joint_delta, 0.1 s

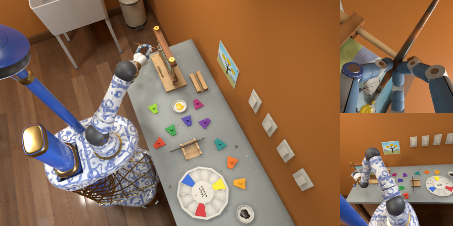R joints -27 49 29 119 5 -70 -29, 472 483 1003, 71 70 -10, 0 15 99, 4, tips 0 -14 145, 5 7 143, -5 6 142. Torso joints 555. Base. Camera 310 -584 2285, 9 42 -90, 93 -36 -8

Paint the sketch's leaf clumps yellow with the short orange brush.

R500493502499504507499502t500519489i483487485m517487486 B500500500
